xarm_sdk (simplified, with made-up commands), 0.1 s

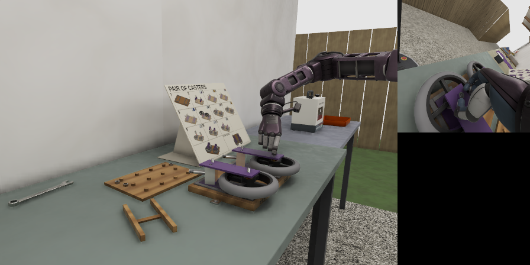R 437 -83 77, 0 -1 -100, -11 99 -1, 11, tips 14 23 90, 14 56 92, 6 36 62, -8 34 55, -18 33 50. Base. Camera 371 726 307, 34 -92 -21, -94 -35 1
arm.set_servo_cartesian([437.2, -82.6, 77.4, -179.6, 0.1, -173.9])
arm.set_gripper_position(111)
arm.move_thumb(13.9, 22.9, 90.1)
arm.move_index(14.3, 55.8, 91.8)
arm.move_middle(5.5, 36.2, 61.9)
arm.move_ring(-8.2, 33.6, 55.4)
arm.move_little(-18.1, 32.9, 50.0)
base.move(0.0, 0.0, 0.0)

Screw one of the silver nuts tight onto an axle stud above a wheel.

arm.set_servo_cartesian([435.3, -81.1, 76.9, -179.6, 0.0, -146.9])
arm.set_gripper_position(114)
arm.move_thumb(13.9, 22.8, 90.1)
arm.move_index(14.3, 55.6, 91.8)
arm.move_middle(5.5, 36.2, 62.0)
arm.move_little(-18.1, 33.3, 49.3)
base.move(0.0, -0.1, 0.0)
